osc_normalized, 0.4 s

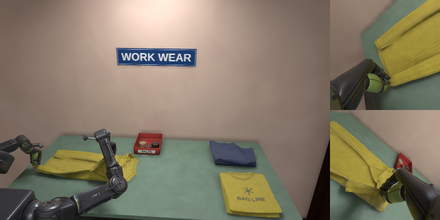R 600 -267 176, -4 1 -100, 100 0 -4, 0, tips 15 38 125, 22 50 126, 6 49 126, -13 47 122, -28 49 109. L 641 221 66, -17 1 -98, -98 -1 17, 0, tips 15 -37 126, 22 -51 126, 1 -50 126, -13 -47 121, -27 -49 109. Base. Camera -626 -707 994, 92 6 -37, 7 -100 0

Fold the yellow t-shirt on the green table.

[-0.082, 0.003, -0.003, 0.000, 0.000, 0.000, 0.99, 0.000, 0.000, 0.000, 0.000, 0.000, 0.000, 0.000, 0.000, 0.000, 0.000, 0.000, 0.000, 0.000, 0.000, 0.000, -0.085, 0.007, -0.002, 0.000, 0.000, 0.000, 1.00, 0.000, 0.000, 0.000, 0.000, 0.000, 0.000, 0.000, 0.000, 0.000, 0.000, 0.000, 0.000, 0.000, 0.000, 0.000, 0.084, -0.011, 0.000]
